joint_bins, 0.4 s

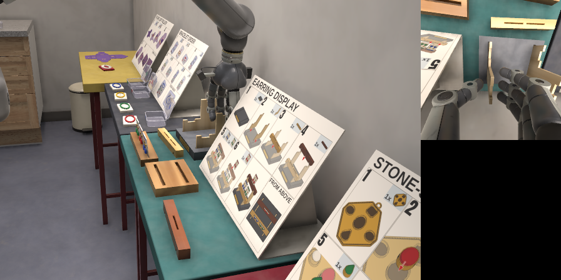R joints -3 59 5 69 -15 61 -94, 746 97 917, 1 10 -99, 14 98 10, 31, tips 0 -28 176, 30 26 178, 0 26 178, -30 26 178. Torso joints 844. Base. Camera 127 -923 1338, 45 81 -38, 88 -47 4

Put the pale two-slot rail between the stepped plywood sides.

128 120 128 129 126 136 126 53 128 128 128 128 128 128 128 128 128 128 128 128 128 128 128 128
